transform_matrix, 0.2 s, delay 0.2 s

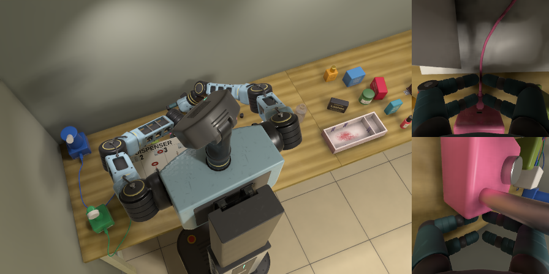R 551 -23 37, 12 71 -70, -2 70 71, 4, tips 19 -10 109, 19 10 110, -19 10 109, -19 -10 109. L 385 4 26, -12 2 -99, 18 98 0, 3, tips 19 10 109, 19 -10 109, -19 -11 109, -19 11 109. Base. Camera -298 184 1472, 42 -18 -89, -45 -89 -3
right matrix: -0.992 -0.020 0.123 0.551 0.074 0.705 0.706 -0.023 -0.101 0.709 -0.698 0.037; gripper: 0.004; thumb: 0.019 -0.010 0.109; index: 0.019 0.010 0.110; middle: -0.019 0.010 0.109; ring: -0.019 -0.010 0.109
left matrix: -0.975 0.182 -0.124 0.385 0.180 0.983 0.024 0.004 0.127 0.001 -0.992 0.026; gripper: 0.003; thumb: 0.019 0.010 0.109; index: 0.019 -0.010 0.109; middle: -0.019 -0.011 0.109; ring: -0.019 0.011 0.109
base: 0.000 0.000 0.000

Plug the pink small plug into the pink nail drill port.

right matrix: -0.992 -0.020 0.124 0.551 0.074 0.705 0.705 -0.023 -0.101 0.709 -0.698 0.037; index: 0.019 0.010 0.109
left matrix: -0.982 0.180 -0.059 0.391 0.180 0.984 0.010 0.001 0.060 -0.001 -0.998 0.023; middle: -0.019 0.011 0.086; ring: -0.019 -0.011 0.086
